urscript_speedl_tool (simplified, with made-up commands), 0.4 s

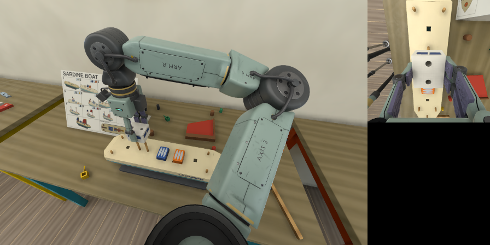R -154 326 299, -1 100 0, 20 1 98, 51. Base. Head 12 44. Camera 1334, 0 70 72, 100 0 0

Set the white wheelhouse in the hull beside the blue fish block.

speedl(in_tool([0.002, -0.004, 0.022, 0.00, 0.00, 0.00]), a=5)
rq_move(166)
set_base([0.000, 0.000, 0.000])
set_head([0.00, 0.00])
